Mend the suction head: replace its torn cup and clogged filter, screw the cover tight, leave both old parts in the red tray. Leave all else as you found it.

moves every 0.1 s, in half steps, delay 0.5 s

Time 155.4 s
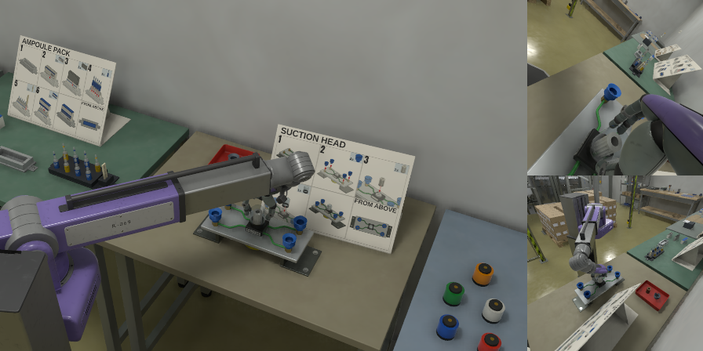C540 R504816584500600500408500538048t515516622i524579623m506579623r492532578l482532570e507765565

Rt500504500i500495500m500495500
Ri500495500
Ri500495500m500495500
Rt500498500i500499500m500495500
Rt500503500i500497500m500498500
Rt501513497i499493499m500495498r500499496l500500498
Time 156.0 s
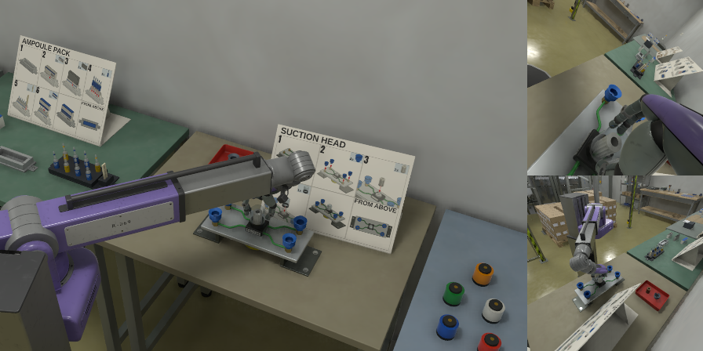C540 R504816584500600500408500538048t515516622i524578623m506579623r492532578l482532570e508765566

Rt502521495i499489499m500490497l501499496
R500498500500506500500t502522494i499488498m500488496r500499496
R498498499500542500500t502522494i499486497m500487496r500499496l502500496
R498498499501580498500t502522494m500486496r500499496l501500496
R499498497501602498500r500499496l501500496
R499498497500608500500r500499496l501499496
R499498497500608500500m499487496r500499496l501500496
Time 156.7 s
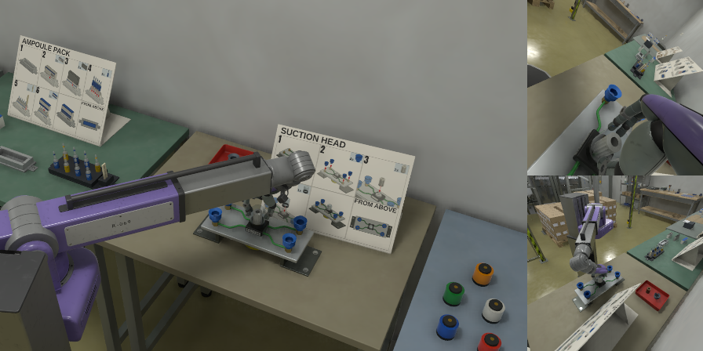C540 R504816584500600500408500538039t515520622i524573623m506573623r492531575l483531567e508765566

R498500499501608498500t503523494r500499496
R498500499501608498500r500499496l500500498
R499498497501606498500r500500496l500500498
R499498497499608497500
R496500498499608497500
